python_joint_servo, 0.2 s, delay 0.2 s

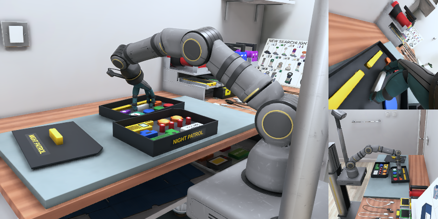R joints -15 49 -13 59 -28 75 99, 601 -26 51, 0 0 -100, 10 -99 0, 60, tips 13 3 105, 18 76 106, 3 75 106. Torso joints 480. Base. Camera -229 650 360, 69 -66 -29, -68 -73 4
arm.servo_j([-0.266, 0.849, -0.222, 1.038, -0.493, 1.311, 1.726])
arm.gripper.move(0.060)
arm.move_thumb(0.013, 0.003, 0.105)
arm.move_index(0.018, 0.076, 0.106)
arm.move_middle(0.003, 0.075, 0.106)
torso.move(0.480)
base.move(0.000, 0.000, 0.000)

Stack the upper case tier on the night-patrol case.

arm.gripper.move(0.040)
arm.move_thumb(0.014, 0.022, 0.104)
arm.move_index(0.017, 0.064, 0.106)
arm.move_middle(0.004, 0.068, 0.105)
